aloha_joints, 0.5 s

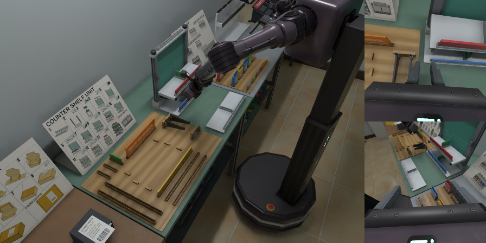R joints 83 82 -111 113 -27 34 45, 416 -185 314, 11 83 -54, 99 -14 0, 110. L joints 75 76 -122 106 -11 -32 115, 473 382 159, 56 9 -82, 23 -97 5, 22. Torso joints 888. Base. Camera -360 1251 1137, 50 -52 -69, -72 -69 0
[1.314, 1.328, -2.135, 1.858, -0.199, -0.554, 2.014, 0.20, 1.456, 1.425, -1.934, 1.970, -0.478, 0.592, 0.787, 1.00, 0.888, 0.000, 0.000, 0.000]

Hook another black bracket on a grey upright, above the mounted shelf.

[1.100, 1.334, -2.188, 1.654, 0.115, -0.432, 1.872, 0.20, 1.456, 1.425, -1.934, 1.969, -0.478, 0.592, 0.787, 1.00, 0.888, 0.000, 0.000, 0.000]
